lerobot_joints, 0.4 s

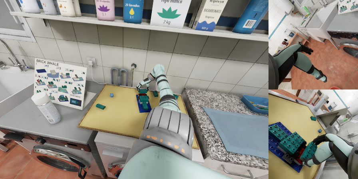R joints -2 57 57 57 118 -129 -36, 231 -702 934, -1 1 -100, 86 51 0, 59, tips 13 2 105, 20 73 105, 5 74 105. L joints 76 55 -53 106 90 -105 97, 540 148 1095, 0 0 -100, -100 0 0, 81, tips 13 10 103, 18 -89 104, 3 -90 105. Torso joints 290. Base. Head -66 36. Camera 69 -82 1432, 28 -74 -61, -91 -41 7
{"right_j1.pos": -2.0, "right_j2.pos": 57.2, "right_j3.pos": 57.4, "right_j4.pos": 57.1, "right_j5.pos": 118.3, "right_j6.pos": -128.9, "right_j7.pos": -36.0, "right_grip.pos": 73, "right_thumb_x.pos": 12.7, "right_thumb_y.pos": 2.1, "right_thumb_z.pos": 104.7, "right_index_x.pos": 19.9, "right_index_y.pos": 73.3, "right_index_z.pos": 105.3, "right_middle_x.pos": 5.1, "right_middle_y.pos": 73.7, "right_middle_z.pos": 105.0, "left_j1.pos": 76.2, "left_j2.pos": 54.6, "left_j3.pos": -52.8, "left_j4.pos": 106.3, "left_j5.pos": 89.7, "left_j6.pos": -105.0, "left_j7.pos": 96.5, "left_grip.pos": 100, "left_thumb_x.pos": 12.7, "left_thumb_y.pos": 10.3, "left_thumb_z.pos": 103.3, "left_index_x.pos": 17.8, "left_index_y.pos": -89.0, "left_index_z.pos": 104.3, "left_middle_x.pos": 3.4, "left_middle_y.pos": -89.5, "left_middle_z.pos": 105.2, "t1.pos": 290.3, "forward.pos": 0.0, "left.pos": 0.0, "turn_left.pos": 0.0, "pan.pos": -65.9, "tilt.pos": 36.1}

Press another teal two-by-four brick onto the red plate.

{"right_j1.pos": -1.6, "right_j2.pos": 55.1, "right_j3.pos": 57.5, "right_j4.pos": 56.4, "right_j5.pos": 115.3, "right_j6.pos": -127.0, "right_j7.pos": -39.0, "right_grip.pos": 55, "right_thumb_x.pos": 13.7, "right_thumb_y.pos": 16.2, "right_thumb_z.pos": 104.8, "right_index_x.pos": 19.2, "right_index_y.pos": 65.1, "right_index_z.pos": 105.3, "right_middle_x.pos": 5.0, "right_middle_y.pos": 67.8, "right_middle_z.pos": 104.4, "left_j1.pos": 76.2, "left_j2.pos": 54.6, "left_j3.pos": -52.8, "left_j4.pos": 106.3, "left_j5.pos": 89.7, "left_j6.pos": -105.0, "left_j7.pos": 96.5, "left_grip.pos": 100, "left_thumb_x.pos": 12.7, "left_thumb_y.pos": 10.3, "left_thumb_z.pos": 103.3, "left_index_x.pos": 17.8, "left_index_y.pos": -89.0, "left_index_z.pos": 104.3, "left_middle_x.pos": 3.4, "left_middle_y.pos": -89.5, "left_middle_z.pos": 105.2, "t1.pos": 290.3, "forward.pos": 0.0, "left.pos": 0.0, "turn_left.pos": 0.0, "pan.pos": -65.9, "tilt.pos": 36.0}
